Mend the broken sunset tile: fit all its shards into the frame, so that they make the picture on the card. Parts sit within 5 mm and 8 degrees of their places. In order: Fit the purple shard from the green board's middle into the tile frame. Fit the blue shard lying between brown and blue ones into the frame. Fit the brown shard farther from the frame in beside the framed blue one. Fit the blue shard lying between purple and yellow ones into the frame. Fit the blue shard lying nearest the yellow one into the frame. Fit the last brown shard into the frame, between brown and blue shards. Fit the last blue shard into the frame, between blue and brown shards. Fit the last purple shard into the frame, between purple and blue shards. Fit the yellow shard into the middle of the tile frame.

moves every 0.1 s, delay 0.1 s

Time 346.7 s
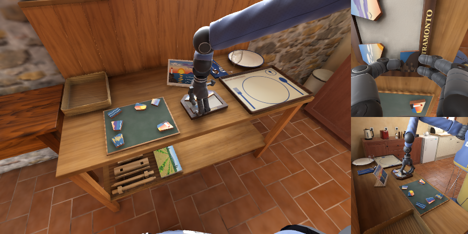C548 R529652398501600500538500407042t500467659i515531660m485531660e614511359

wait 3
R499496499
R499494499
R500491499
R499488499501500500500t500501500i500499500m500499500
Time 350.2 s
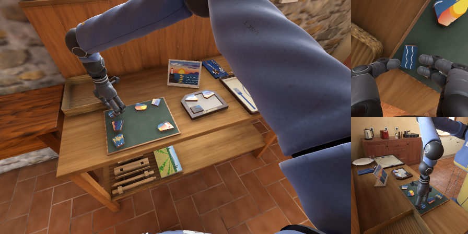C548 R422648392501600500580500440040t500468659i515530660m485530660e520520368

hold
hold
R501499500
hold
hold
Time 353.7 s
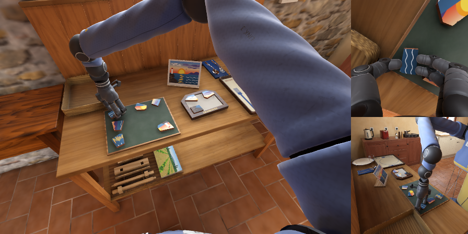C548 R423654392501600500579499439031t500472659i515524660m485525660e520524368

R499491499
R500488499
R506486500500501500500
R513486501
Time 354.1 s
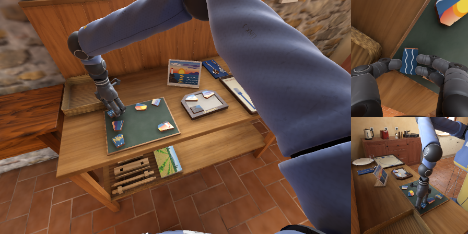C548 R423650392501600500579500439031t500472659i515524660m485525660e522521368

R526488502500503500500
R539490504500505500500
R551492506500505500500e547492507
R559494507500506500500e554493506
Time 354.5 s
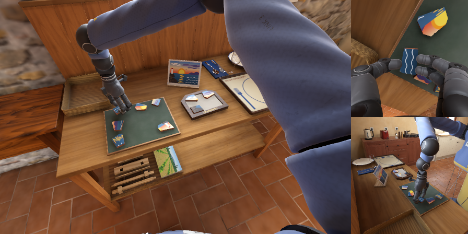C548 R436646394500600500576500435031t500472659i515524660m485525660e538517371

R561495507500507500500e556495504
R561496507499507499500e555496502
R561496507499507499500e554498500
R561497507500507499500e555497497
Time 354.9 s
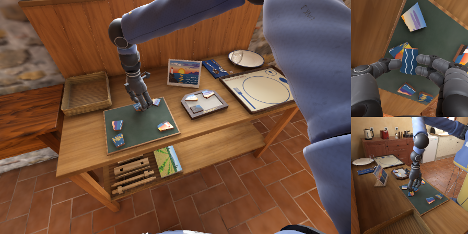C548 R463644397500600500569500427031t500472659i515524660m485525660e564514372

R561498507500507499500
R561498507499507499500
R560498507499507500500
R560498507500506500500e551499488
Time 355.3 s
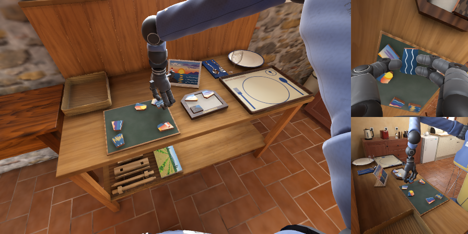C548 R491643401500600500561500420031t500472659i515524660m485525660e589514368

R561499507500506499500e548498486
R561499507500507499500e548502485
R561500507500507499500e549504483
R561501507500507499500e546504482
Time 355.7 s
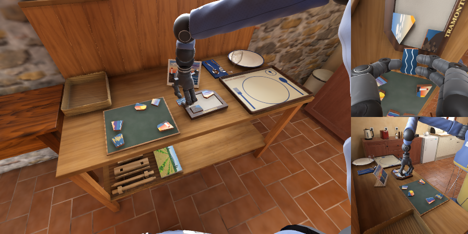C548 R518644404500600500552500415031t500472659i515524660m485525660e611513361

R560501507500507499500e545504480
R559501506500507499500e541505480
R552502505500506499500e535505482
R543503505500505499500e528506485
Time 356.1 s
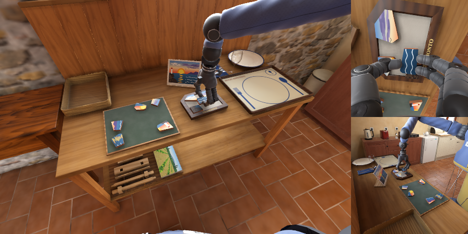C548 R541645407500600500544500410031t500472659i515524660m485525660e625514354

R529504504500503499500e517506491
R517504502500502499500
R507502500
hold
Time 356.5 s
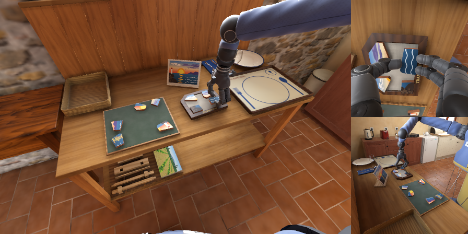C548 R556647409500600500539499408031t500472659i515524660m485525660e634516349

hold
hold
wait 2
R498498499
hold
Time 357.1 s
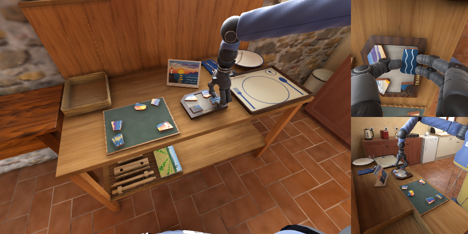C548 R556647409501600500539499408031t500472659i515524660m485525660e634516349

hold
R499498499
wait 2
R499500499
R499503500501501500500
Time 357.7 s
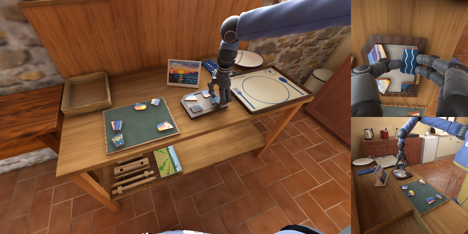C548 R556647409501600500539499408031t500472659i515524660m485525660e634516349

R499505500
R499505499
R499505499
R500505499
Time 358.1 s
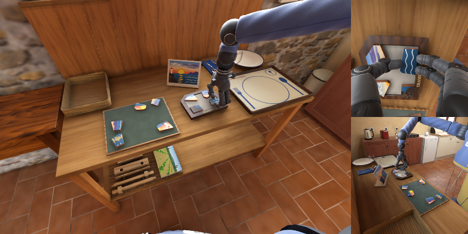C548 R555650409501600500538500408031t500472659i515524660m485525660e634518350

R501503498
R502501498
R501500498
hold
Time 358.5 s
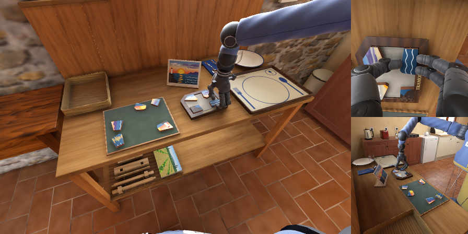C548 R556652409501600500538500408031t500472659i515524660m485525660e634519350

hold
Rt500505498m500496499
Rt500502500i500499500m500499500
Rt500499500i500501500m500501500
Rt500497500i500502500m500502500
Ri500503500m500503500
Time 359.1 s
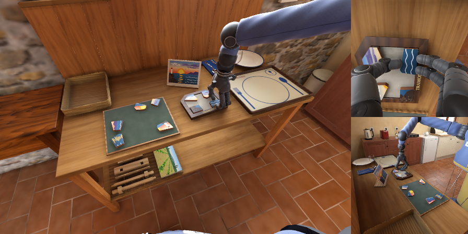C548 R556652409501600500538500408031t500471659i515525660m485525660e635519350

Ri500504500m500503500
hold
Rt500501500
Rm500501500
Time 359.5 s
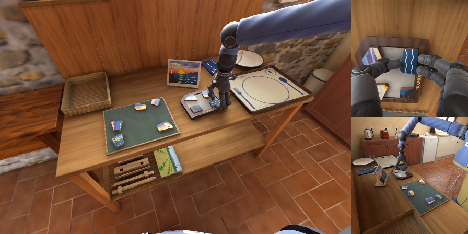C548 R556652409501600500538500408037t500469659i515529660m485528660e635519350

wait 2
R499496499
R499493499
R499490499
R499488499t500496500i500503500m500503500
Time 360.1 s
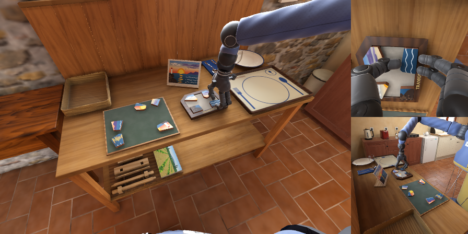C548 R556651409501600500538500408037t500470659i515529660m485529660e635519349

R494486499503499500500
R487486499508496500500t500497500i500503500m500503500
R476486498514492500500e500491497
R465486498518489500500e497490499
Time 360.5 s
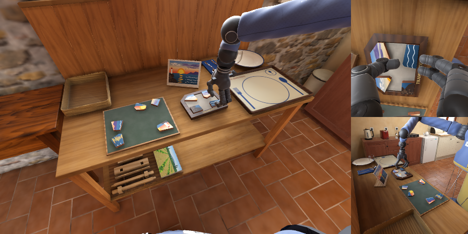C548 R553645409500600509542508410043t500466659i515532660m485532660e635514348

R454486499521486500500e491493504
R448488499521483500500e484497509
R445490499517482500500e478499513
R444493500512482499500e472502517
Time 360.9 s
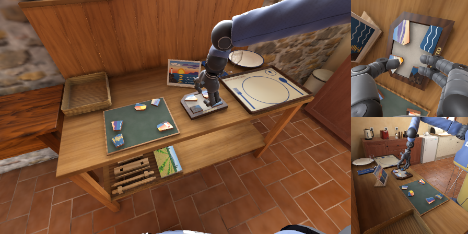C548 R532640410495593537561532428043t500466659i515532660m485532660e627511352

R444497501507482498500e466501519
R444499501503483497500
R444500502498483495500
R444503503493482494500
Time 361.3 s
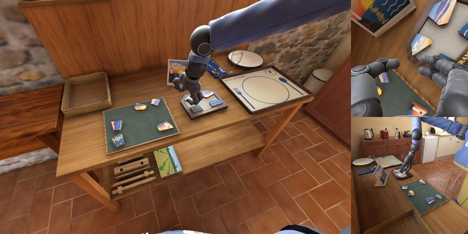C548 R508639411489590542579534449043t500466659i515532660m485532660e609510361

R444507503487482492500e443500520
R446509504483483491500e431502520
R451509504482485490500
R460510503482487491500
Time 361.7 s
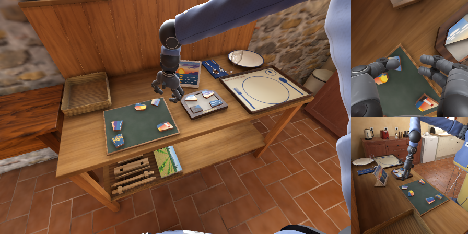C548 R484643412493598519593514467043t500466659i515532660m485532660e580510369

R472509501486491494500
R483508500491495496500
R492504499496498498500
hold
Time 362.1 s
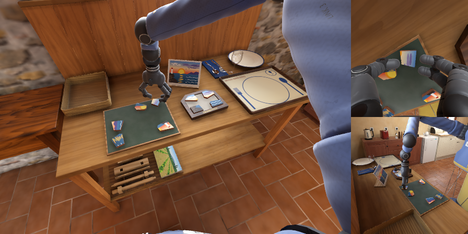C548 R474648412500600500597500477043t500466659i515532660m485532660e564514371

R500499499
hold
hold
hold
R500499499
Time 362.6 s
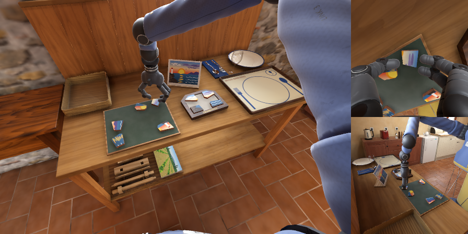C548 R474648412500600500597500477043t500466659i515532660m485532660e564514371

hold
R500499499
hold
hold
R500503500
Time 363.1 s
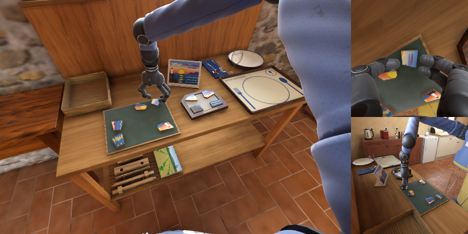C548 R474648412500600500597500477043t500466659i515532660m485532660e564514371

R500508500
R500510500
R500509499
R500506499
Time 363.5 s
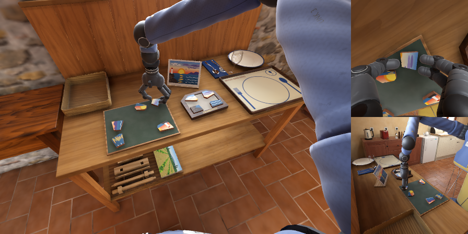C548 R474652413500600500597500477043t500466659i515532660m485532660e564517372

R499503499
R499501499
hold
Rt500506500i500496500m500496500
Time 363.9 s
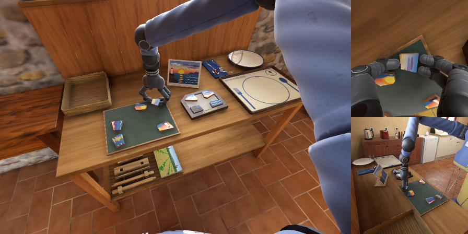C548 R474653413500600500597500477043t500466659i515532660m485532660e564518373

Rt500507500i500495500m500495500
Ri500495500m500495500
Rt500504500i500495500m500495500
Rt500500498i500499499m500499499
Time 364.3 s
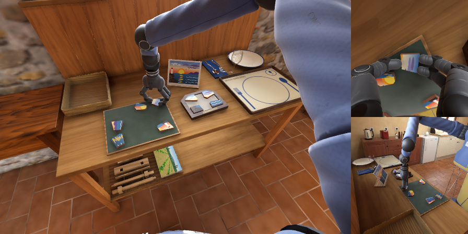C548 R474653413500600500597500477035t500471660i515529660m485528660e564518373

Rt500502498i500497499m500498499
Rt500505496i500496498m500496498
hold
R499499499500499500500t500506497i500495498
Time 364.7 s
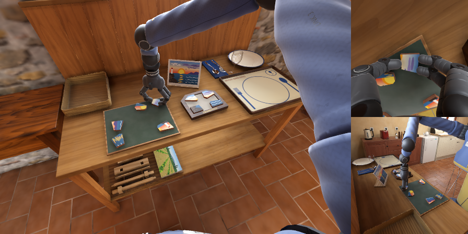C548 R474653413500600500597500477035t500471659i515528660m485528660e564518373

Rm500495499
hold
hold
R499497499
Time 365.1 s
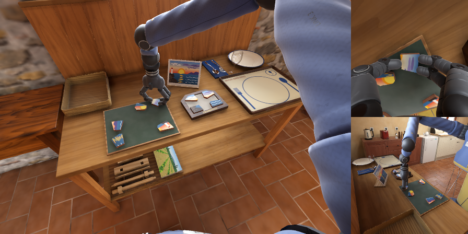C548 R474653413500600500598500478035t500471658i515528660m485528660e563517373

R499495499
R500491499
R500488499500501500500
R502486500500505500500
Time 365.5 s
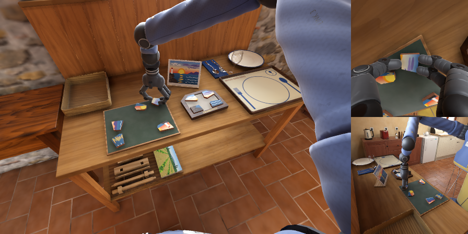C548 R475650413500600500597500477035t500471658i515528660m485528660e564516372

R505487500500511500500
R510488501500520500500e511499499
R514491502500530500500
R520492503500540499500
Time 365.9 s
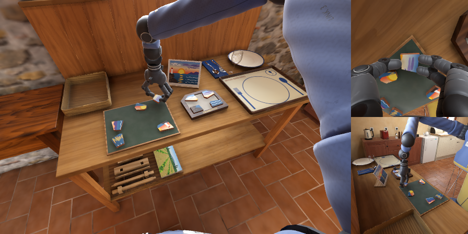C548 R479645414500600500586500450035t500471658i515528660m485528660e570515371

R524494504500546499500
R525495504500548500500
R524496504500549500500e526515500
R524497503499549500500e523513499
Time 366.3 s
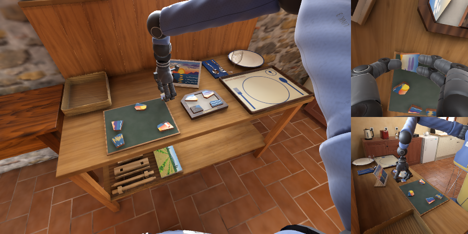C548 R490644416500600500531500405035t500471658i515528660m485528660e582521371

R524497504499549499500
R525498504500549499500
R525498504500549500500
R525498504500548500500e523515497
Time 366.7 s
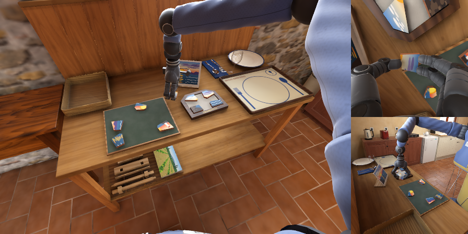C548 R500643417500600500466500406035t500471658i515528660m485528660e591525371

R525498504500548499500e519513497
R523499503500547499500e520512496
R522499503500546500500e516500495
R523499503500546500500e515495494
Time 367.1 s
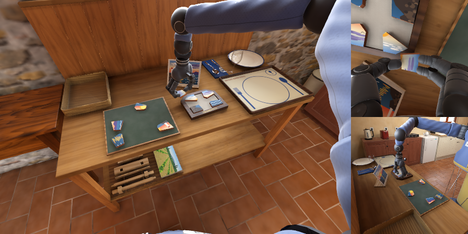C548 R512644420500600500408500460035t500471658i515528660m485528660e603530368

R524499503500547500500e516504495
R524501504500547500500e517508495
R524501504500547500500e515499494
R524501503500547500500e515501494
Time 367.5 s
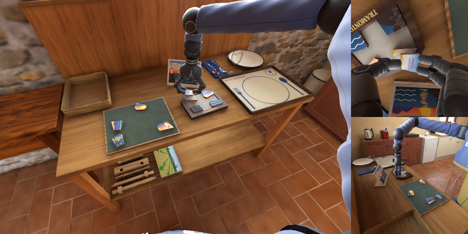C548 R523644422500600500405500531035t500471658i515528660m485528660e610530365

R524500503500548500500e518509494
R522502503500544500500t500506498i500495499m500495497e512502495
R518502503500537500500e505486495
R512502502500527500500e502485496
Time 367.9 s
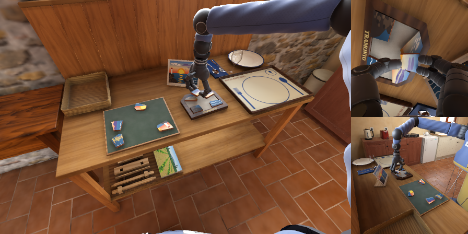C548 R532646423500600500444500583035t500471659i515528660m485527660e616528362

R508504500500518500500e503497498
R504504499500509499500
hold
R499498499500500500500
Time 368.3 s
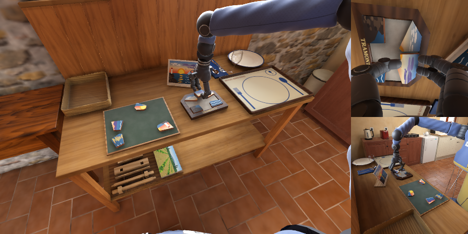C548 R535647424501600500459500591035t500471659i515528660m485527660e616527362

R499498499
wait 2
R499498499
R498498499
hold
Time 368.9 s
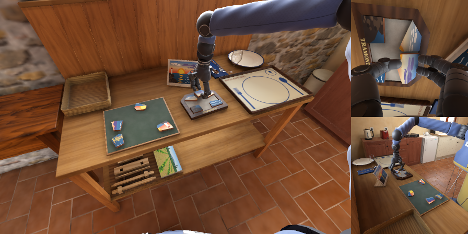C548 R535647424501600500458500591035t500471659i515528660m485527660e617527362

hold
R499500499
R499502499
R499504500
